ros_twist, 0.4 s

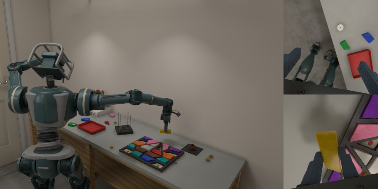R 177 -762 107, 0 1 -100, -100 8 0, 31. L 477 148 374, 0 0 -100, 35 -94 0, 110. Base. Camera -1274 -541 764, 97 -2 -26, -1 -100 4

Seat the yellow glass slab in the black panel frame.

right_twist: {linear: {x: -0.269, y: -0.051, z: -0.043}, angular: {x: -0.01, y: 0.01, z: -0.64}}
right_gripper: {position: 0.000}
left_twist: {linear: {x: 0.000, y: 0.000, z: 0.000}, angular: {x: 0.00, y: 0.00, z: 0.00}}
left_gripper: {position: 0.110}
cmd_vel: {linear: {x: 0.000, y: 0.000}, angular: {z: 0.000}}
